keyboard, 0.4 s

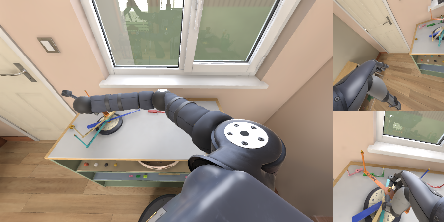R -381 466 456, -41 90 16, 33 -2 95, 11, tips 18 28 107, 18 64 108, 7 45 63, -10 43 56, -22 42 51. L -541 232 -106, 0 100 0, 71 0 -71, 96, tips 15 12 123, 21 -106 124, 4 -106 125, -13 -107 122, -28 -104 102. Base. Head -45 46. Camera 604, 0 72 70, 100 0 0

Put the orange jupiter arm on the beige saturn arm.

R> a1 f38 x11
